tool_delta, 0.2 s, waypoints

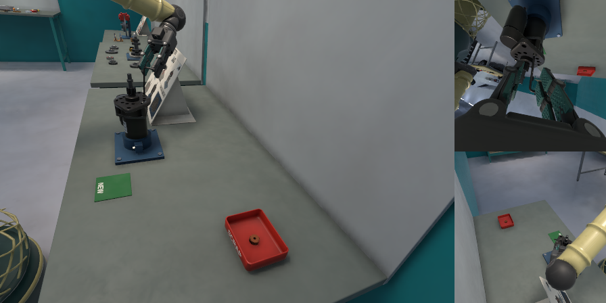R -236 212 811, -21 59 -78, 97 1 -25, 34. Base. Camera 464, 5 53 84, 100 -9 0

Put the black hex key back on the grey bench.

R508500516495496497500 B500500500
